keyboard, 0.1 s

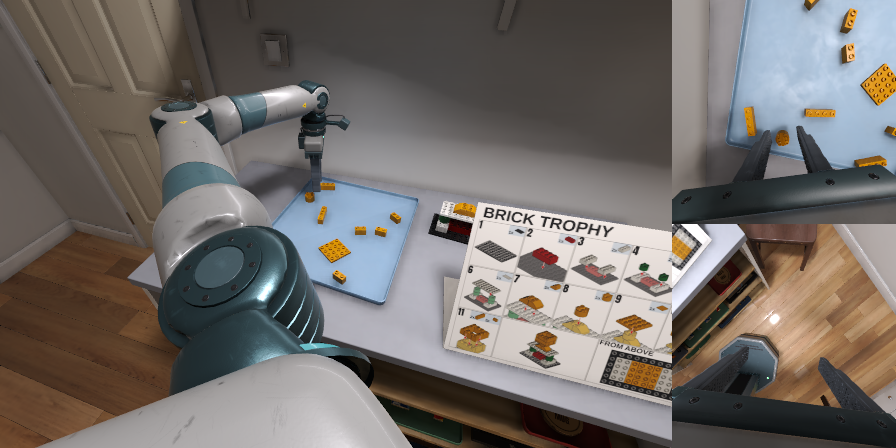R 465 345 -197, 0 100 0, 38 0 -93, 128. L -59 515 783, 1 100 0, -2 0 -100, 46. Base. Head 68 41. Camera 592, 0 66 75, 100 0 0

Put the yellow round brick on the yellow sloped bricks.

L> a4 f6 w1 q1
